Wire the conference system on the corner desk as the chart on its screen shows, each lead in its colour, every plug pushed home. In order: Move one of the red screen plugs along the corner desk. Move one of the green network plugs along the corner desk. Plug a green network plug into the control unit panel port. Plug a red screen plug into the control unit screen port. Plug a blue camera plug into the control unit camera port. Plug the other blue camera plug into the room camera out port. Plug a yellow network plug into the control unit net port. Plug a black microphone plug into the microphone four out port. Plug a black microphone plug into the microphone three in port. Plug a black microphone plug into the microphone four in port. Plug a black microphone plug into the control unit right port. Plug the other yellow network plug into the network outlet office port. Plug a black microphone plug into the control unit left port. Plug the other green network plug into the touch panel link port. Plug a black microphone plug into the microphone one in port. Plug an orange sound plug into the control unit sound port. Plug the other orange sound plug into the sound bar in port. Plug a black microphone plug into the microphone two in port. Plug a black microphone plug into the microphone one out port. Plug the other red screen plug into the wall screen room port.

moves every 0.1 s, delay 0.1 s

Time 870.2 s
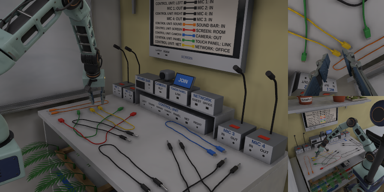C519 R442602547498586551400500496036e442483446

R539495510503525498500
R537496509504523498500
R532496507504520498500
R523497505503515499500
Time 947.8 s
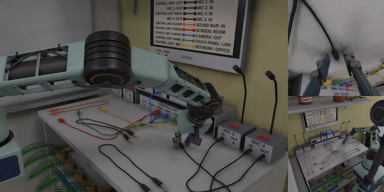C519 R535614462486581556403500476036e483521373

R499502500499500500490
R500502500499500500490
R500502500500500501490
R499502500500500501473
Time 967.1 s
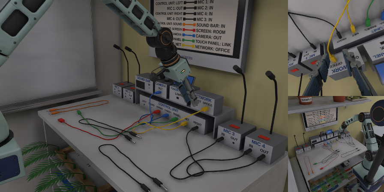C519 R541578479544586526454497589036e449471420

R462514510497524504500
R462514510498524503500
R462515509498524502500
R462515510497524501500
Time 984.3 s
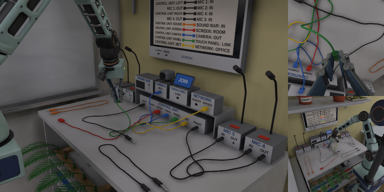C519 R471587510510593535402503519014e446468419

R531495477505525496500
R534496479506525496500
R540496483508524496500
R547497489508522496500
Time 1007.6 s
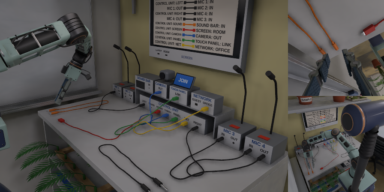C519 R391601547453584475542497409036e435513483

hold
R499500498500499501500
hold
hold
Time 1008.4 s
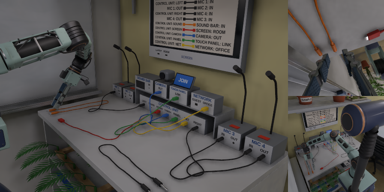C519 R388608546452582468555500416036e434519486

R499515498
R499510500
hold
hold
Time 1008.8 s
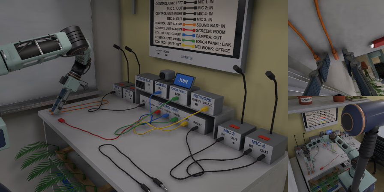C519 R387614546452582468556500417036e433524488

R500502500500500500464
hold
hold
R501502499
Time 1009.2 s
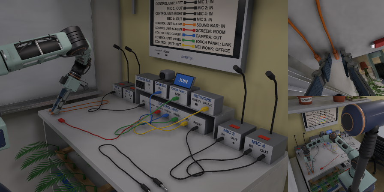C519 R387614546452582468556500417019e434524488

hold
hold
R501498500
R504486500500501499500
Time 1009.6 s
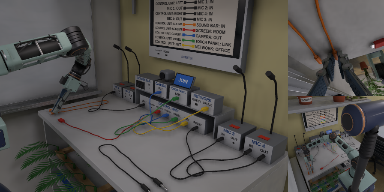C519 R387614546452582468556500417011e434524488

R508472501499504497500
R519471501497512491500
R529480500495519486500
R534490498495523484500e502473485
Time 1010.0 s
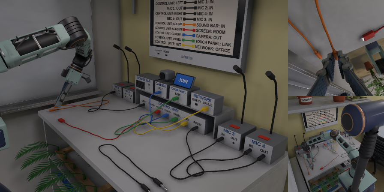C519 R393604546456585471544493411011e434516486

R534496497495525484500
R534498498496526484500
R534499498497526485500
R534499497499526485500
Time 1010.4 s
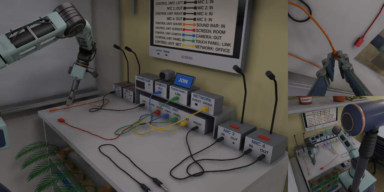C519 R408602545468593480504480402011e434505480

R535499497500527486500
R534499497500527487500
R533499498501527488500
R534499498502528488500
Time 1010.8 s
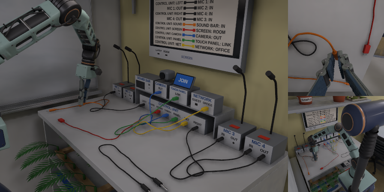C519 R423602544481598490460483410011e432495474

R534499497503528489500
R534500497504528489500
R533500497505528490500e494486492
R533499498506528491500
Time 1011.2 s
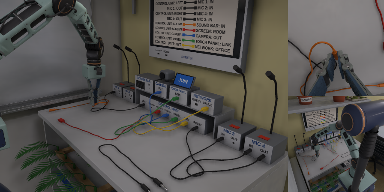C519 R438602543496600500424497435011e429487470

R534499497507528492500
R533500498508528492500
R533500497509528493500
R534500497511528494500
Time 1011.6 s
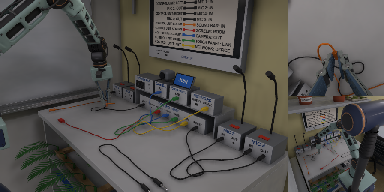C519 R453602543510599510404512474011e426482468

R534500497512528494500
R534500498512527495500
R533500498513527496500
R534500497514527497500
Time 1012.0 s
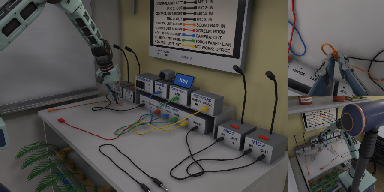C519 R468603542523595521404519519011e422479468

R533500497515526497500
R533501498516526498500
R534502499516525499500
R535508501516522499500
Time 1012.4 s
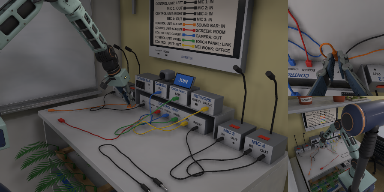C519 R483603541536588530420512559011e419478471

R536513504515519499500
R527517507509512499500
R516517509
R507511505
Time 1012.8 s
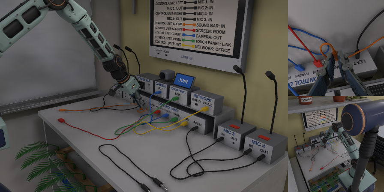C519 R496609543544582536437500577011e421486478

hold
hold
hold
hold
hold
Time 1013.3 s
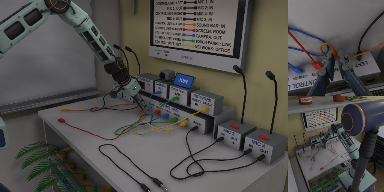C519 R498611544544582536436501577011e422488480

R499500501
hold
hold
hold
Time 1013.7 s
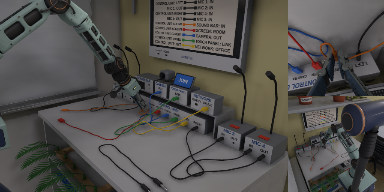C519 R497611544544582536436501577011e422488480

R499499501497501505500
R498498501494502509500
R499498500495501507500
hold
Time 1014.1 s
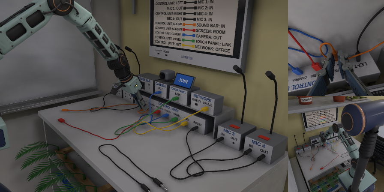C519 R497610544538587530438500578011e425489477

R500500500
hold
hold
hold
R489497492500495500500
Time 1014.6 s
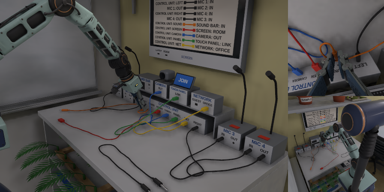C519 R497610544537588530437500578011e427490476

R477495484500490500500
R469491479500485500500
R465488478498482501500
R464484479497481502500
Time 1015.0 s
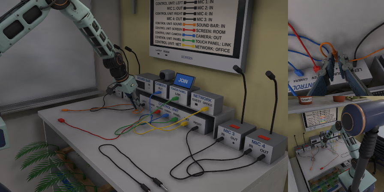C519 R488608539534588535427501569011e426483469

R464481482497480503500
R465479484496480503500
R467479485496480503500
R473482488497484503500e507496461
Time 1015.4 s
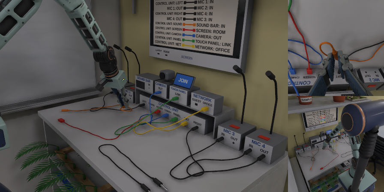C519 R473600530521590539411502545011e427474451

R482487492499488502500
R491494497
R497499499500498501500
hold
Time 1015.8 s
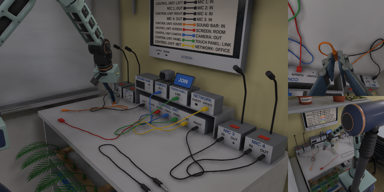C519 R464594526512591540404501528011e429472439

hold
hold
hold
R510498505501508499500
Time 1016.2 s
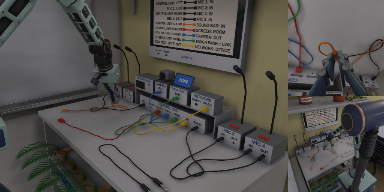C519 R464594526512591540404500527011e429472438

R521497511502516497500
R527496514503520496500
R531495515504523495500
R533496516506524495500
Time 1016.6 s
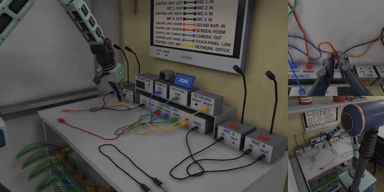C519 R473593531524589538413502550011e425471447

R534499518508523494500
R532509516507519494500
R530519515506515495500
R525529514504509497500
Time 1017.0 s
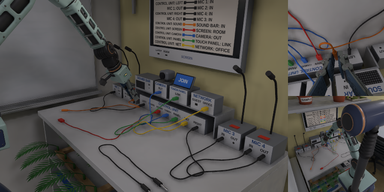C519 R487596538541583537433501574011e416473466

R519534512
R515530510500500499500
R511521509
R506510505
